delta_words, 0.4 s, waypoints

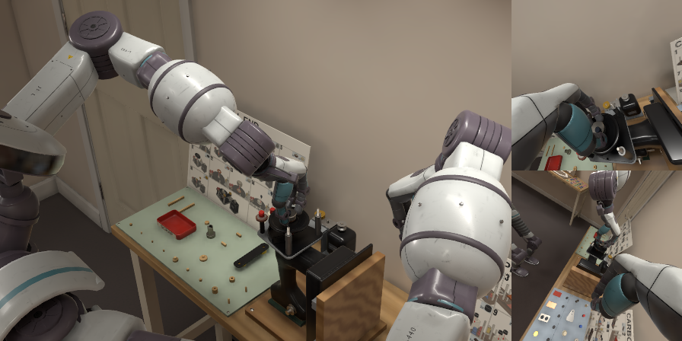R 254 768 895, 9 99 -14, -57 17 81, 0, tips 21 49 153, 26 65 155, 9 55 85. L 35 871 1133, 0 100 1, -52 0 -85, 23, tips 26 -35 153, 34 -79 154, 7 -78 154. Base. Camera 1948, -2 56 83, 100 4 0

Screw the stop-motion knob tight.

R right 0t500503499i500498499m500500500 L right 1 up 1 cw 4 close 15t497459483i497520493m500518491 B500500500
